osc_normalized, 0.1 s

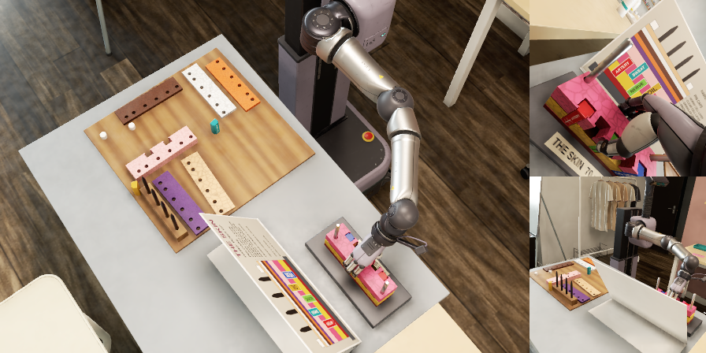R 593 -415 90, -3 0 -100, 1 -100 -1, 50, tips 12 8 105, 18 69 105, 3 70 105, -10 70 102. Base. Camera 865 -874 1576, -37 24 -90, 58 81 -2

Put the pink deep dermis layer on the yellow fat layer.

[0.000, 0.000, 0.000, 0.000, 0.000, 0.000, 0.16, -0.006, -0.113, 0.025, 0.001, 0.069, 0.011, 0.001, 0.033, 0.007, -0.001, 0.019, 0.002, 0.000, 0.000, 0.000]
